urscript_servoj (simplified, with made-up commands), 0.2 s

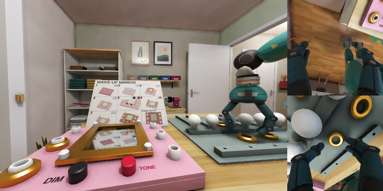R joints 76 115 -68 112 -74 71 -12, 380 -487 53, 0 1 -100, -88 -48 0, 54, tips 0 -36 145, 12 35 146, -12 35 146. L joints 28 120 22 127 -52 91 -40, 320 301 218, 0 0 -100, 0 -100 0, 126, tips 0 75 145, 12 -74 147, -12 -74 147. Torso joints 415. Base. Head -20 2. Camera 185 -31 175, 94 -34 -3, -34 -94 0
right: servoj([1.3306, 2.0116, -1.1866, 1.9495, -1.2975, 1.2409, -0.2110])
right: rq_move(145)
right: set_thumb([0.000, -0.036, 0.145])
right: set_index([0.012, 0.035, 0.146])
right: set_middle([-0.012, 0.035, 0.146])
left: servoj([0.4812, 2.0990, 0.3767, 2.2219, -0.9039, 1.5845, -0.6962])
left: rq_move(0)
left: set_thumb([0.000, 0.075, 0.145])
left: set_index([0.012, -0.074, 0.147])
left: set_middle([-0.012, -0.074, 0.147])
set_torso([0.415])
set_base([0.000, 0.000, 0.0000])
set_head([-0.3465, 0.0284])

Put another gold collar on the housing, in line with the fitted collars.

right: servoj([1.3202, 2.0083, -1.1952, 1.9452, -1.3019, 1.2233, -0.2265])
right: set_thumb([0.000, -0.037, 0.145])
right: set_middle([-0.012, 0.035, 0.147])
set_base([0.000, 0.000, -0.0003])
